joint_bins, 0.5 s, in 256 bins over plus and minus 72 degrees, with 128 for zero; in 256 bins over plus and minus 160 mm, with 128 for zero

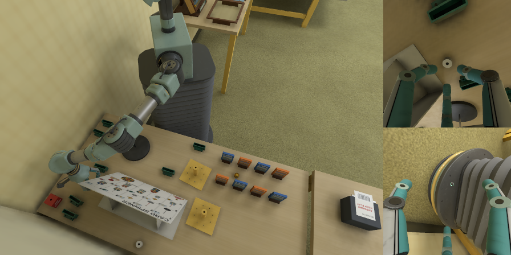R joints -20 36 -57 45 -55 32 37, -78 -313 407, -12 48 -87, 42 82 39, 142, tips 0 -82 147, 71 41 147, -71 41 147. L joints 81 51 -102 56 -113 91 -52, 536 499 818, -9 5 -99, 86 -50 -10, 45, tips 0 31 146, 26 -16 147, -26 -16 147. Torso joints 364. Base. Camera 84 910 1820, -9 -53 -85, -98 20 -1

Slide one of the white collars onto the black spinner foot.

128 128 128 128 128 128 128 255 128 128 128 128 128 128 128 128 128 124 126 129 124 129 124 128 82 128 128 128 128 128 128 128 128 128 128 128 128 128
